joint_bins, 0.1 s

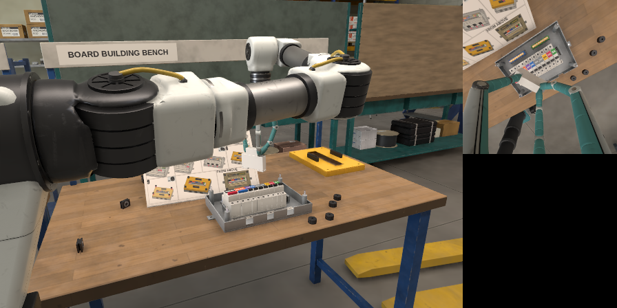R joints 108 84 -95 77 -91 102 -37, 446 -599 213, -1 1 -100, -87 -49 0, 29, tips 0 -51 201, 6 1 198, -5 1 198. Torso joints 380. Base. Camera -373 -204 497, 89 -33 -30, -35 -93 -3

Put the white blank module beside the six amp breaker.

134 124 118 112 127 124 134 47 128 128 128 128 128 128 128 128 128 127 128 128 128
